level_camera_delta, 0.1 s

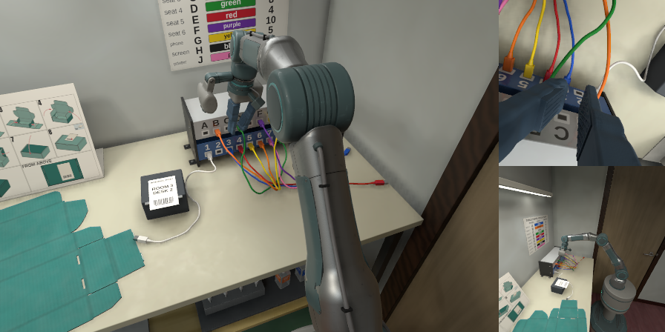R -57 553 786, -19 98 4, -88 -15 -46, 17. Base. Camera 724, -1 67 75, 100 2 0

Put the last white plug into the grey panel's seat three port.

R472499454501482498521 B500500500
